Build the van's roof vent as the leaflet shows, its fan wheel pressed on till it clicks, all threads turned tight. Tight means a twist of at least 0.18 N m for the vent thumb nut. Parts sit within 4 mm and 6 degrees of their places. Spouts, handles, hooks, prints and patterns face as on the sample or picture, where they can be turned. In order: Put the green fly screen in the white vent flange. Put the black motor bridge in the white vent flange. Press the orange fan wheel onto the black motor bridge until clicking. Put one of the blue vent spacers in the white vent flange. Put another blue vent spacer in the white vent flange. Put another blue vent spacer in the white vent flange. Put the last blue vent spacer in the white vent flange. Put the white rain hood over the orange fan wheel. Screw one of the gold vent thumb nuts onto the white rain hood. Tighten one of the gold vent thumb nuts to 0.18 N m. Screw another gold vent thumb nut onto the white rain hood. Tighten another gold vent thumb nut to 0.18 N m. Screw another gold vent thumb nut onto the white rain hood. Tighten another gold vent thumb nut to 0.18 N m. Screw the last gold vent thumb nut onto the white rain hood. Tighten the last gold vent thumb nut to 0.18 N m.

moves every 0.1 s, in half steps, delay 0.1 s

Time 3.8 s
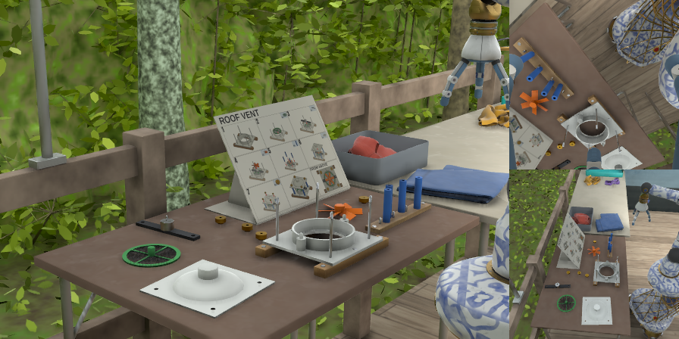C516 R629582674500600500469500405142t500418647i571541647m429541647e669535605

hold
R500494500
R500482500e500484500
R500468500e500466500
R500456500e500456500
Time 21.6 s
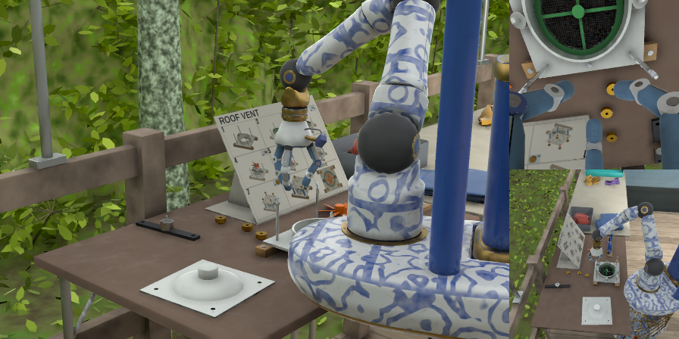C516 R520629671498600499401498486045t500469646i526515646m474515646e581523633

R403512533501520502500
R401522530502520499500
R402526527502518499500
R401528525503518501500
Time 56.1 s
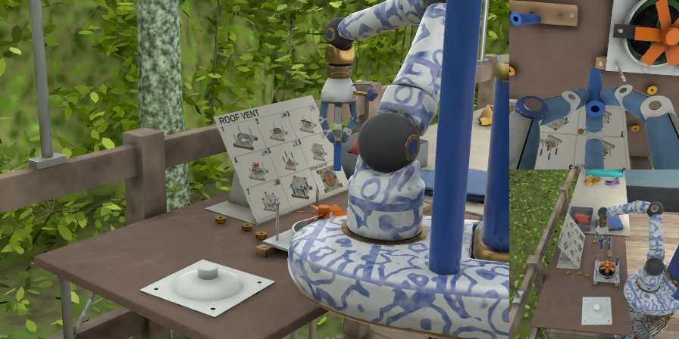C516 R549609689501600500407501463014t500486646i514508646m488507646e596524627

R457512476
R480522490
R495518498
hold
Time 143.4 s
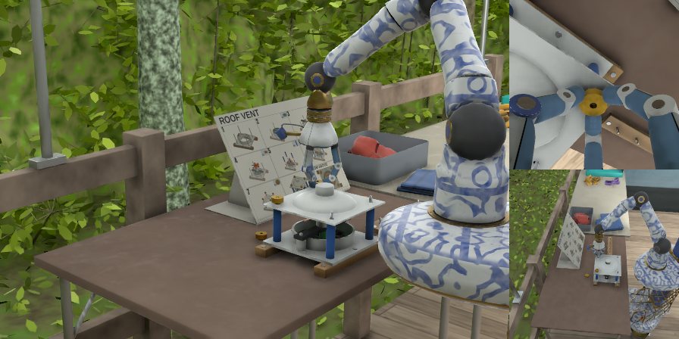C516 R539634684500600500568500574022t500481646i516509646m483509646e600524659

R500500500500606500500
R500500500500598500500
R500500500501562502500
hold
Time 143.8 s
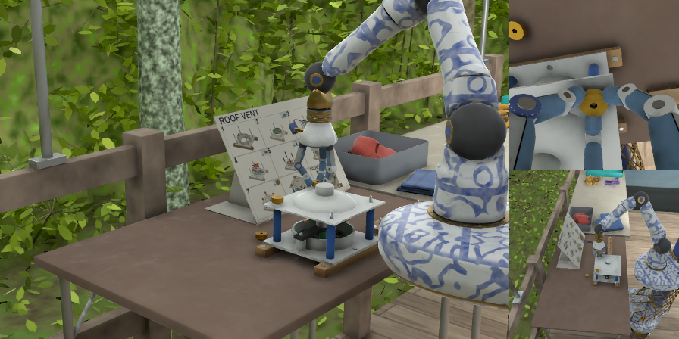C516 R539634684500600500600500509022t500481646i516509646m483509647e598522657

hold
hold
Rt500506498i494498497m507495497
R500500500500498500500t500499500i500499500m501500500
R500500500499492498500i501500500m499500500
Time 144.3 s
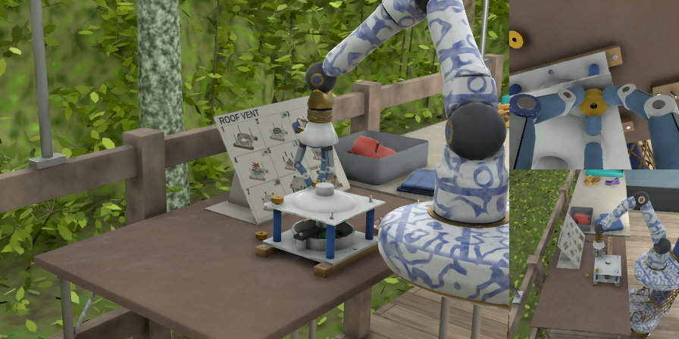C516 R539634684499600500600501505023t500481647i516509646m482509647e597521656

R500502500500484500500t500498500i501501500m499501500
R500502500500466500500t500498500i502501500m498501500
R500500500502444499500t500497500i502502500m498501500
R500500500502418499500t500494500i505503500m496503500
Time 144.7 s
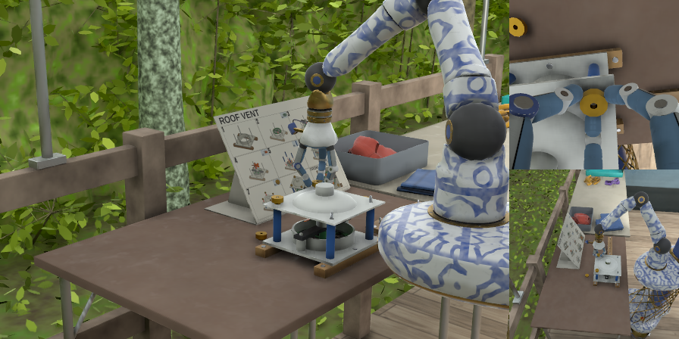C516 R539634684500600500597500525028t500478647i518510646m480510647e598522657

R500500500500402500500t500496500
R500500500500394500500t500497500
R500500500500392500500i502501501m499502500
R500500500500394500500
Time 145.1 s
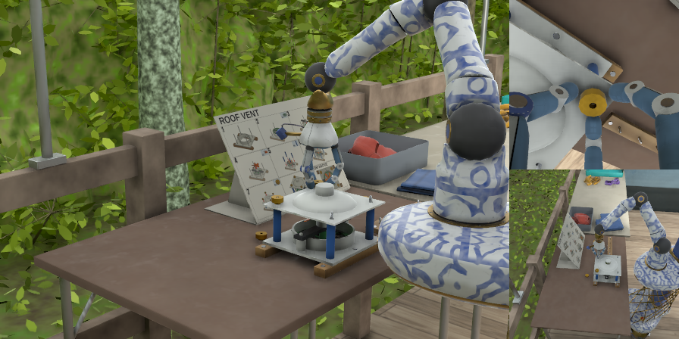C516 R539634684500600500554500584037t500473647i522513646m477513647e603526662

R500500500500394500500
R500500500500394500500i501500500
R500500500500394500500
R500500500502394499500
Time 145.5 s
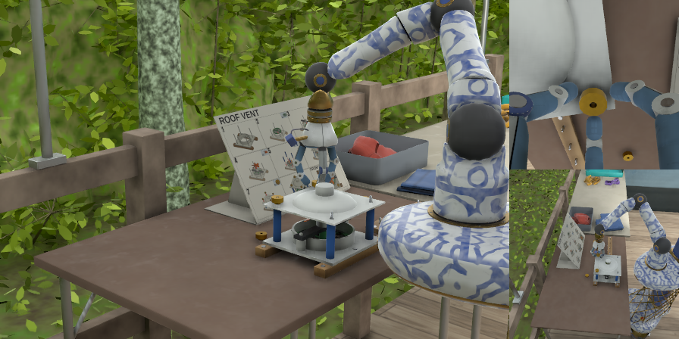C516 R539634684499600500477500597038t500473647i523513647m477514647e609533667

R500500500502392499500
R500498500499392498500
R500500500499392498500
R500500500500392500500
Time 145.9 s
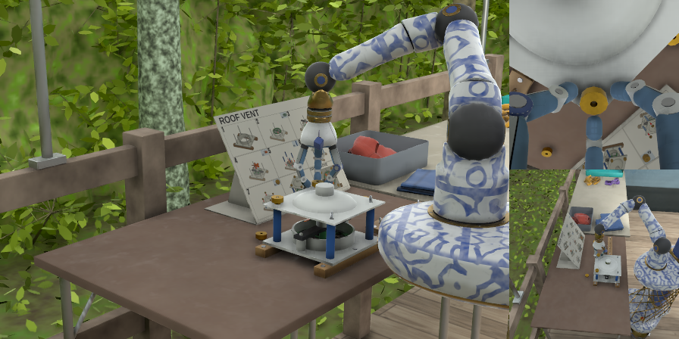C516 R539634684500600500413500550038t500473647i524513647m477514647e613539672

R500500500500394500500
R500500500502392499500
R500500500502392499500e511534515
R500500500500394500500
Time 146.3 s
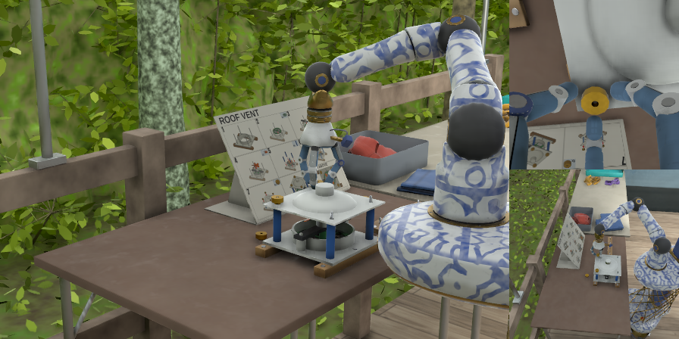C516 R539634684499600500404499471038t500473647i524513647m477514647e616546675

R500500500500394500500
R499500498500394500500
R499500498501392497500
R500500500502392499500e496502502
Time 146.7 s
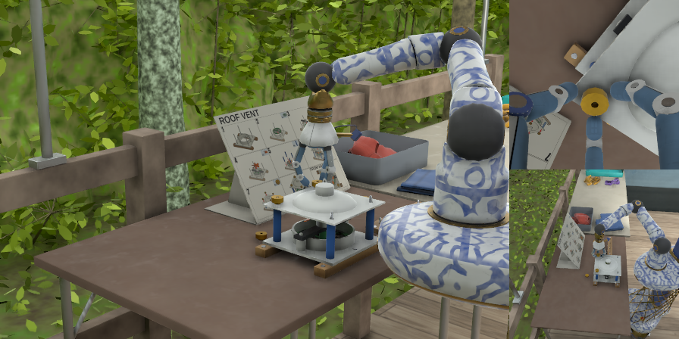C516 R539634684499600500455499411038t500473647i524513647m477514647e618553678

R500500500500392500500
R502498499500392500500e499494498
R500500500500400500500
R500500500500438500500
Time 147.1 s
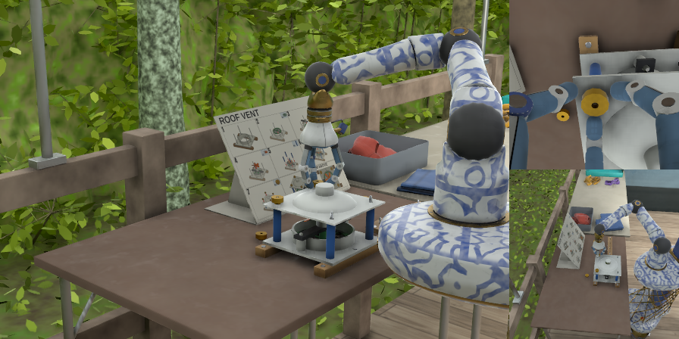C516 R539634684500600500534500406038t500473647i524513647m477514647e618553678

hold
R500500500500498500500
hold
Rt500503500i497498500m503498500
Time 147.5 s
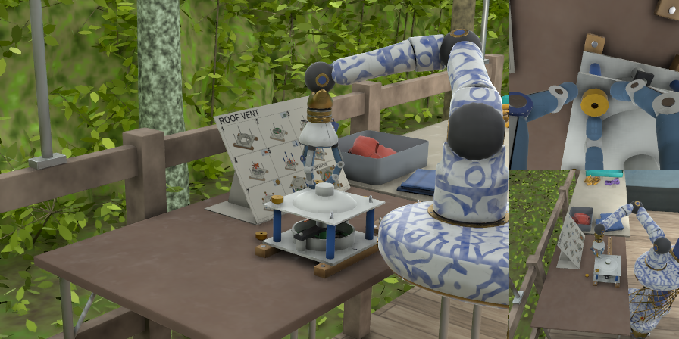C516 R539634684500600500551500414038t500473647i524513647m477514647e618554678

Rt500505500i495497500m505497500
R500498500500502500500t500505500
Rt500505500i495497500m505497500
R500500500500504500500t500505500i495497500m505497500
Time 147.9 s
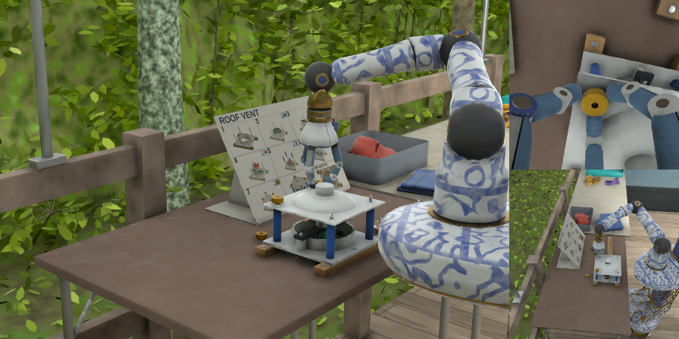C516 R539634684500600500550500413029t500478647i519511647m481511647e618554678

R500500500500508500500t500505500i495497500m501499499
R500500500500516500500t500505500i499500499
R500500500500532500500t500503498i494497497m507496497
R500500500500550500500t500506497i489495495m512492495
